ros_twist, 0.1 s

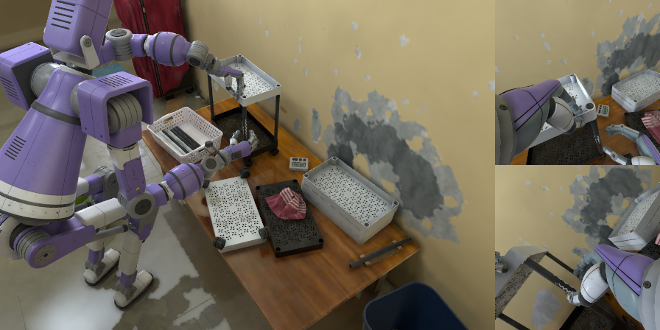R 581 -293 211, 90 43 -3, 43 -90 3, 36, tips 15 21 124, 21 72 125, 4 72 125, -12 73 122. L 622 -244 346, -11 -33 -94, -90 44 -5, 0, tips 16 -38 124, 22 -49 125, 4 -50 124, -12 -49 121. Base. Camera -369 -972 1164, 59 42 -69, 56 -83 -3

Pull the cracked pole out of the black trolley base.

right_twist: {linear: {x: 0.037, y: 0.022, z: 0.000}, angular: {x: 0.00, y: 0.00, z: 0.00}}
right_gripper: {position: 0.036}
right_thumb: {thumb_x: 0.000, thumb_y: 0.000, thumb_z: 0.000}
right_index: {index_x: 0.000, index_y: 0.000, index_z: 0.000}
right_middle: {middle_x: 0.000, middle_y: 0.000, middle_z: 0.000}
right_ring: {ring_x: 0.000, ring_y: 0.000, ring_z: 0.000}
left_twist: {linear: {x: 0.000, y: 0.000, z: 0.000}, angular: {x: 0.00, y: 0.00, z: 0.00}}
left_gripper: {position: 0.000}
left_thumb: {thumb_x: 0.000, thumb_y: 0.000, thumb_z: 0.000}
left_index: {index_x: 0.000, index_y: 0.000, index_z: 0.000}
left_middle: {middle_x: 0.000, middle_y: 0.000, middle_z: 0.000}
left_ring: {ring_x: 0.000, ring_y: 0.000, ring_z: 0.000}
cmd_vel: {linear: {x: 0.000, y: 0.000}, angular: {z: 0.00}}
